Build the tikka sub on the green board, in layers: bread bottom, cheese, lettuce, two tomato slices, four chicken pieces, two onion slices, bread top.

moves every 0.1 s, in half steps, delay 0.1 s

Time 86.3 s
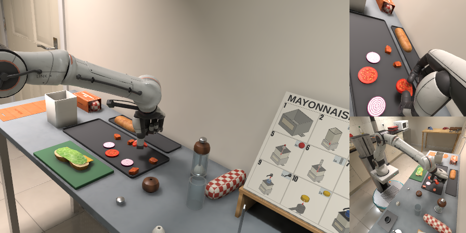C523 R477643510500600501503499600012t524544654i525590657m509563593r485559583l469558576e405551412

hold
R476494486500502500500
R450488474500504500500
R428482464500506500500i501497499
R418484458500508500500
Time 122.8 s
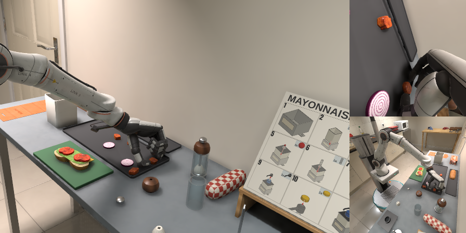C523 R490656499546582465564497577022t523536654i524597656m509562606r486557594l469556585e393549420

Rt501500501
hold
Rt501503501i500497500
Rt501509500i501492500
Rt501511500i501488500
Rt501509500i501490500
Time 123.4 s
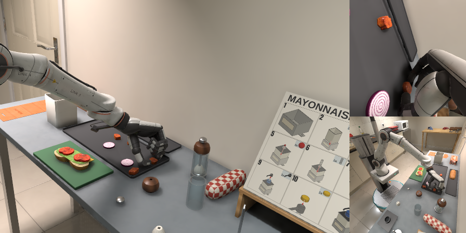C523 R490656500546582465564497577014t523542654i524592657m509562606r486557594l469556585e393549420

Rt501505500i501495500
Rt500494500i500499500
Rt501496499i501496498m500500497r500500498l501500498
R498498496t501499499i501495498m500499495r500500496l501500496
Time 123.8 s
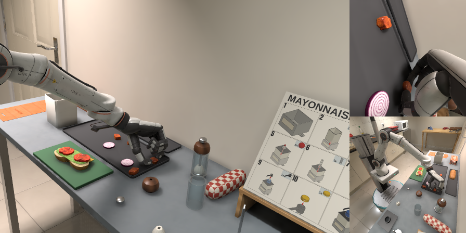C523 R490656500546582465564497577010t524543655i525587657m509562605r486557593l469556585e393549420

R498492496r500500496
R498484498i500497500m500500496r500500496l500501497
R500478498t500502500m500501497r500501497l500501497
R498470496i500497500m500501497r500501497
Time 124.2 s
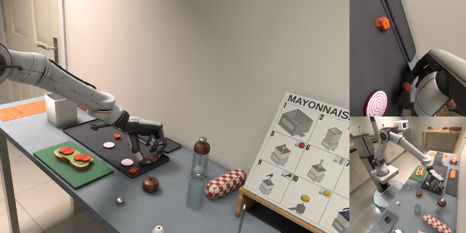C523 R490654500546582465564497577009t524542654i526583656m509561599r486557588l470556580e392549419

R494462496t500503499
R486456494i500497499
R478454492t500504499
R474454490
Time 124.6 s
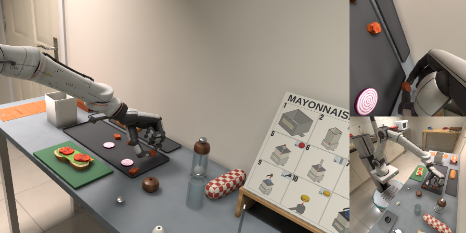C523 R488646499546582465564497577008t524543654i525583657m509562597r486558586l470557578e390546416

R474456492
R480466494i501497499
R490480494
R496492496
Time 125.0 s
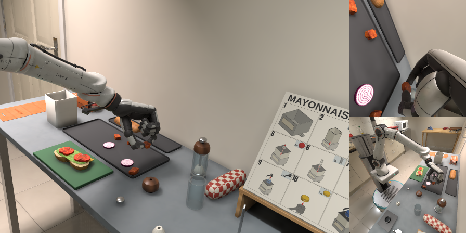C523 R483638498546582465564497577008t524543655i526583657m509562597r486558586l470557578e386543411

Ri500496499
hold
hold
R466492488500498500500t501504499
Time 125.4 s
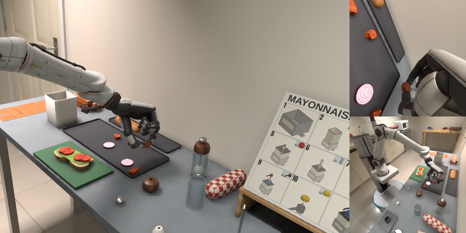C523 R483638498546582465564497577008t524543655i525582657m509562597r486558586l470557578e385542411

R430488478500494500500
R398486469500492500500
R382490463500494502500t500504499
R374496461500494502500
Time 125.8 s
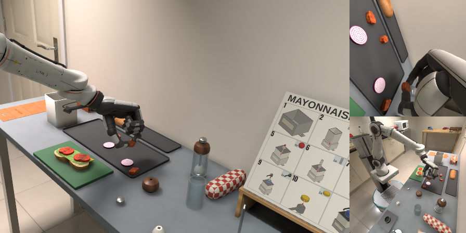C523 R466636493548582467560497580007t524544655i525582657m509562597r486558586l470557578e378538403

R376504461498496502500
R376512461498498502500
R388518467
R428532478498500502500
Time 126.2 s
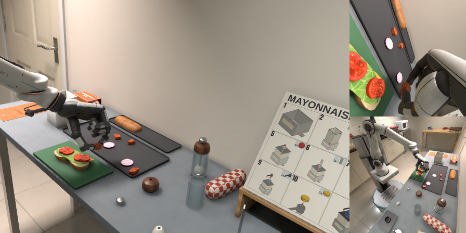C523 R439637486549581470557496582007t524544655i525582657m509562597r486558586l470557578e368534389

R468544490
R492542496
R500530498
R500514496
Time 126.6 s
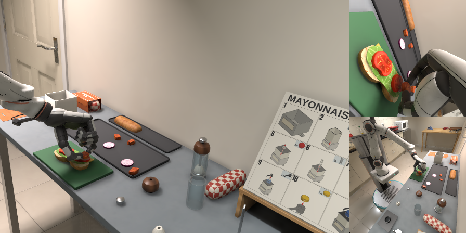C523 R432645484549581469557497582007t524544655i525582657m509562597r486558586l470557578e367534389

hold
R500498498
hold
hold
Rt500501499i500501499m500500502r500500501l501500501
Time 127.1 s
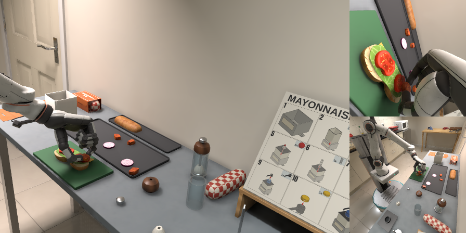C523 R432646484549582469558497582007t524544655i525582657m509562597r486558586l470557578e368534390

Rt500496499i499509499m500499504r500500503l501499503
Rt500492500i499514499m500498506r500499506l500499506
Ri499512500m500499505r500499506l500499505
Ri499506500m500501504r500500503
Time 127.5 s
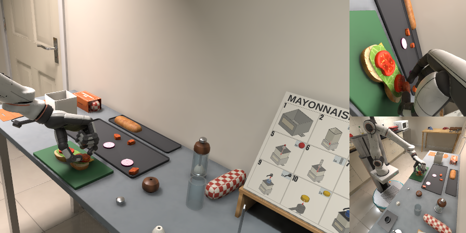C523 R432646484548582469557497582015t524540654i525591656m509561601r486557590l470556582e368534390

Rr500500502
hold
hold
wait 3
R500478498
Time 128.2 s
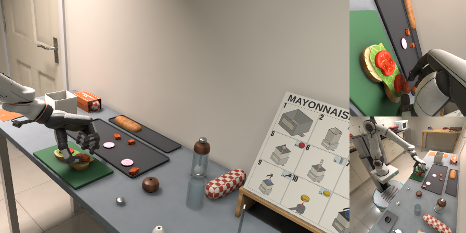C523 R432646484548582469557497582023t524536655i524597656m509562605r486557594l470555584e368534390

R502458500500498500500
R510452512500488500500
R520462526500476502500
R530476542500464502500
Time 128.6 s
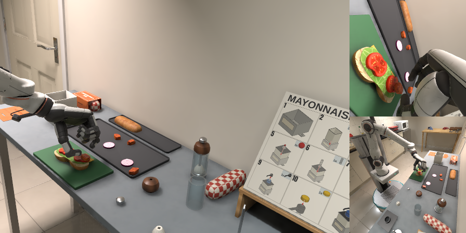C523 R433640485550582471554497584023t524536655i524597656m509562605r486557594l470555585e367534386

R538490554500456500500
R540500556498452502500
R540502554500454502500
R532500544502462500500
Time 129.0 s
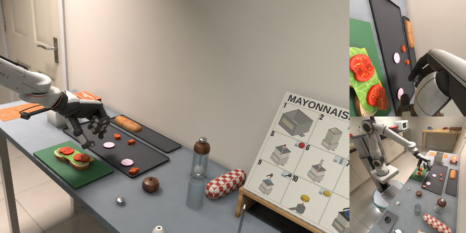C523 R441637497556582485526500597023t524536655i524597656m509562605r486557594l470555585e369534388

R524502534502470500500
R518500524502478502500
R516502518502482502500
R514502516502484500500
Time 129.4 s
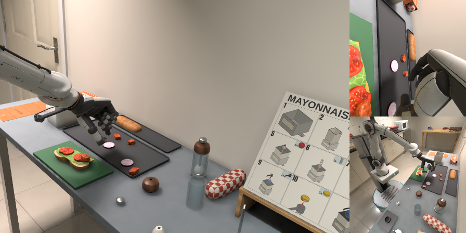C523 R447637506557582499503500600023t524536655i524597656m509562605r486557594l470555585e372535392

R510502514502486500500
R510500514502486502500
R510500514500488502500
R510502514500488500500
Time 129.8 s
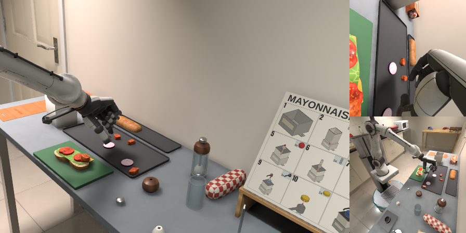C523 R450638510557582505492499600023t524536655i524597656m509562605r486557594l470555585e374535394

R508502514502488500500
R508500514502486500500
R510500514500486500500
R510500514500488500500
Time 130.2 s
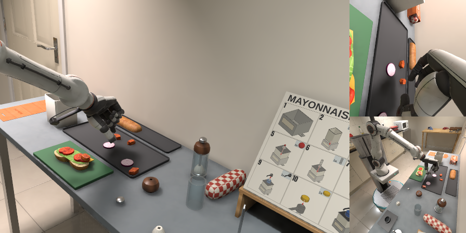C523 R452638514557582510483499599023t524536655i524597656m509562605r486557594l470555585e377536397

R514500520502484500500
R518504526502478502500
R522504530502476500500
R522504530502474500500
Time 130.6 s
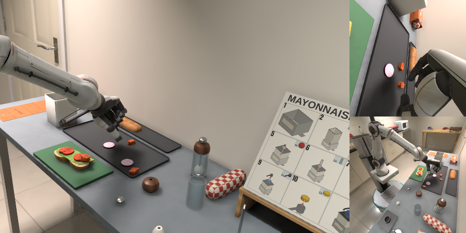C523 R456639519555582517471500596023t524536655i524597656m509562605r486557594l470555585e381538402

R530510538500468500500
R540514550500458500500
R542516550500458500500
R534514542502466500500
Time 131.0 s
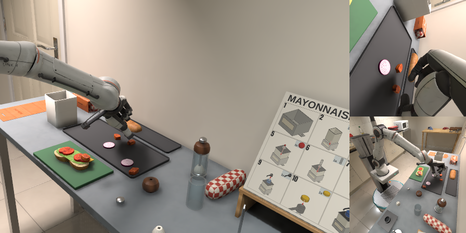C523 R462642529549582529448500586023t524536655i524597656m509562605r486557594l470555585e392544411

R520508524502480500500
hold
hold
hold
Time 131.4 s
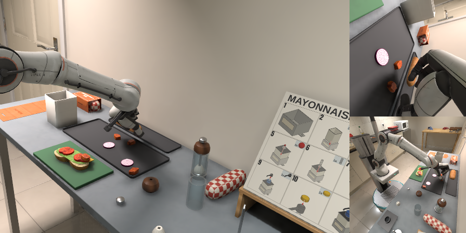C523 R467644536543582537435500576023t524536655i524597656m509562605r486557594l470555585e400551418

R500498498500500500500
hold
R500506498
R500522496504498502500
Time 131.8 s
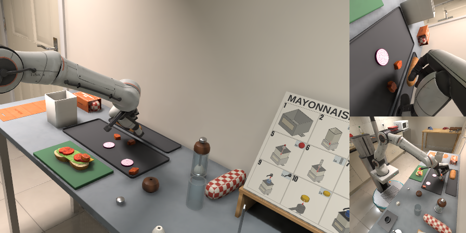C523 R467644536543582537435500576023t524536655i524597656m509562605r486557594l470555585e400551418

R500538494504496504500
R500544496
R500540498502498502500
R498528498
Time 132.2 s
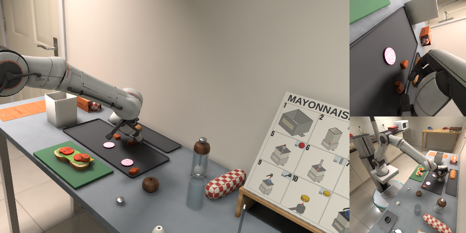C523 R467652535541582539433498575023t524536655i524597656m509562605r486557594l470555585e402553419

R500516496
hold
hold
Rt501502500i500498500
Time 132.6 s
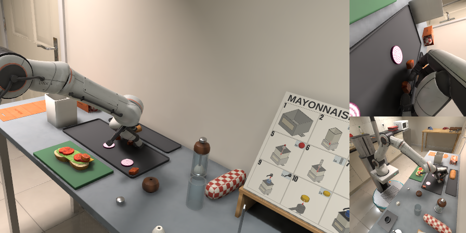C523 R467656535541582540433497574022t523536654i524597656m509562605r486557594l470555585e404554420

Rt501508500i501493500
Rt501512500i501488500
Ri501488500
Rt501506500i501495500
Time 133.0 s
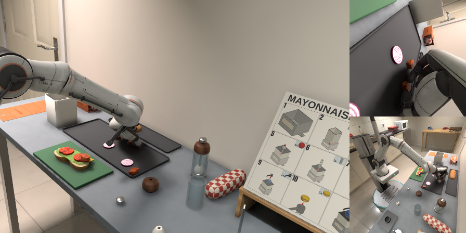C523 R467656536541582540433497574008t524546654i525588656m509562605r486557594l470555585e404554420

Rt500501500i500499500
Rt501496499i501497499m500500498r500501498l500500499
Rt501497499i501495499m500500496r500500496l501501497
Ri501495499m500500495r500500496l501501496
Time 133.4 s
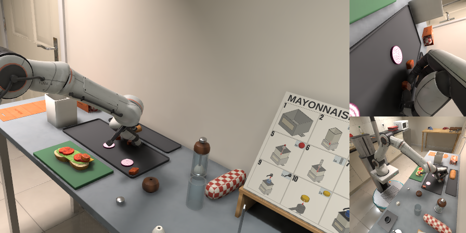C523 R467656536541582540433497574008t524545654i525586656m509562604r486557593l470555584e404554420

R500498496t500501500i500496499m500500496r499500496l501501496
R500494496m500500496r499501497l500501497
R500488498i500497500r500501497
R500480498r500501498
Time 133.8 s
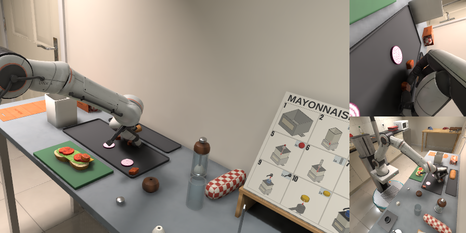C523 R467655535541582540433497574008t524543654i526583656m509562598r486558588l470557579e404554420

R498470496t501503500
R496464494i501497499
R490458488
R484454482t500503499i500496499l500500499
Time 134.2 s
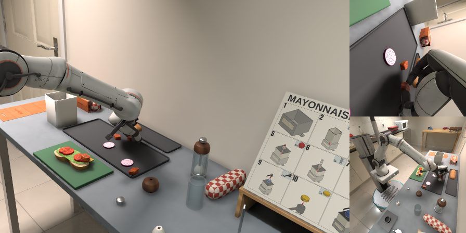C523 R466649535541582540433497574007t525544655i526582657m509562597r486558587l470557579e402552419

R482452478i500496499
R482454478t500504499
R486464484
R492478490
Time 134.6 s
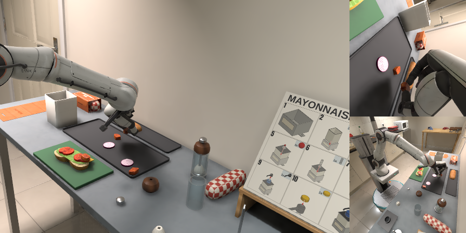C523 R462639531541582541433497574007t524544655i525582657m509562597r486558586l469557578e397547413

R496490494
hold
hold
hold
R484494482500516500500
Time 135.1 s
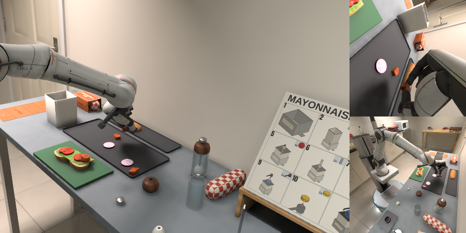C523 R461637530541582540433497574006t524544655i525582657m509562597r486558586l469557578e396546412

R466490466500532500500
R450486452500544498500
R448488448498548498500
R458492456500540498500
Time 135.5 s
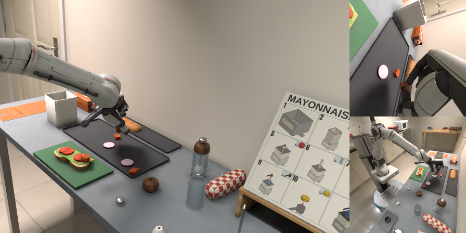C523 R456636523548582531450497587006t524544655i525582657m509562597r486558586l469557578e386540404

R468494466500530498500
R476498474498522500500
R480496478498518500500
R484498480498518500500
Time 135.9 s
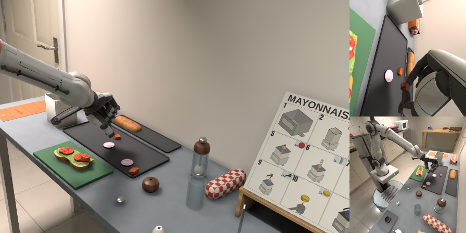C523 R448635515555582518473497596006t524544655i525582657m509562597r486558586l469557578e376536395

R486498482498516500500
R488500484500514500500
R490498484500512500500
R490500486498512500500
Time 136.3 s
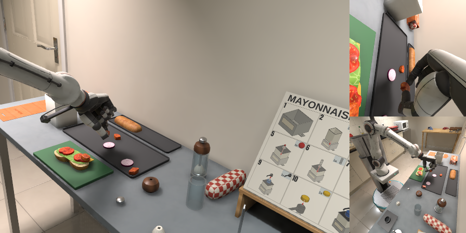C523 R445635512556582511484497599006t524544655i525582657m509562597r486558586l469557578e373535392

R492498488500512500500
R492496486500512500500
R490496484500514500500
R488498484500514498500
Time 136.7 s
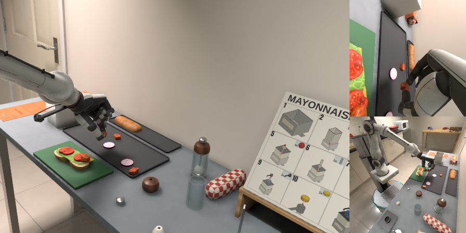C523 R443635509557582507492497600006t524544655i525582657m509562597r486558586l469557578e371534390

R486498482500516498500
R480498478500524500500
R476500472500528500500
R474500470500530498500
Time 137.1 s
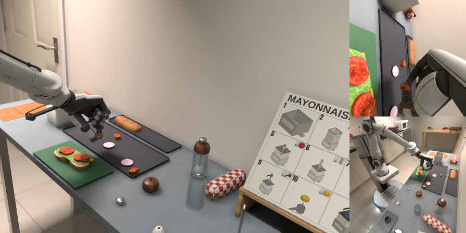C523 R439635505557582499506498600006t524544655i525582657m509562597r486558586l469557578e369534387

R466502462500538498500
R458508454500548498500
R456508452500552498500
R458512454498548500500
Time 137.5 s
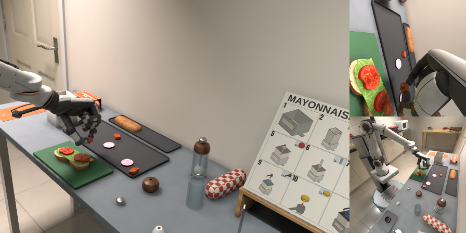C523 R432636496555582483534496594006t524544655i525582657m509562597r486558586l469557578e367534385

R472528468498532500500
R486542482498518500500
R496542490
R498530496
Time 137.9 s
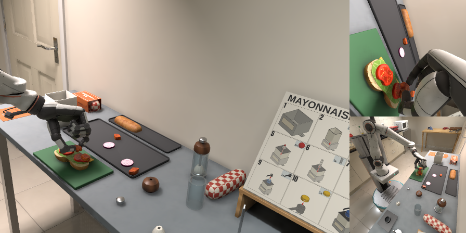C523 R425642488549582471557496582006t524544655i525582657m509562597r486558586l469557578e366534390

R500516498498500502500
hold
hold
hold
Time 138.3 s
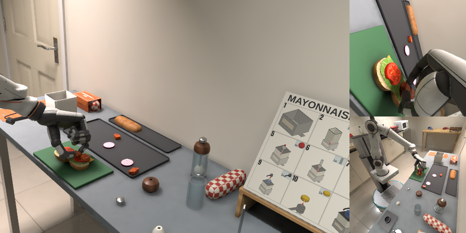C523 R425646488548582469557497582006t524544655i525582657m509562597r486558586l469557578e367535393

Rt500503499i500497499l501500501
Rt500499499i500504499m500500503r500500503l501500502
Rt500494500i499512499m499502505l501498505
Rt500492500i499514499m499502505r500500503l500498505
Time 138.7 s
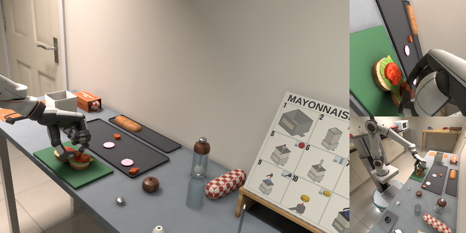C523 R425646488548582469557497582007t524544655i525583657m509562598r486558587l470557579e367535393

Rm500500503r500500503l500499504
Ri499504500m500500502r500500503
Rm500499503r500500503
Rr500499502
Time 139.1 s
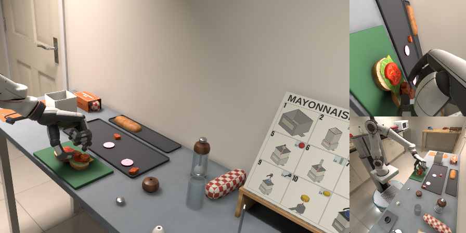C523 R425646488548582469557497582023t524536655i524597656m509563604r486558592l469555584e367535393

hold
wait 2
R500476498t500499500i500501500
R504454502
R516450528504506504500
